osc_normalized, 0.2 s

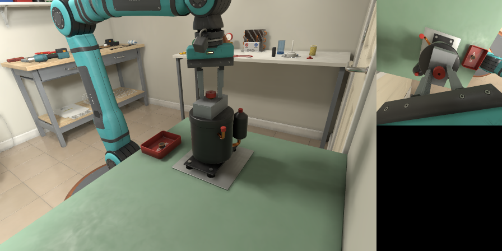R 492 -164 219, 0 0 -100, -99 -15 0, 36. Camera 572 -703 407, -24 86 -46, 97 23 -7

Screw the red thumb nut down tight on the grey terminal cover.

[0.001, 0.003, 0.000, 0.002, -0.007, 0.566, 0.63]
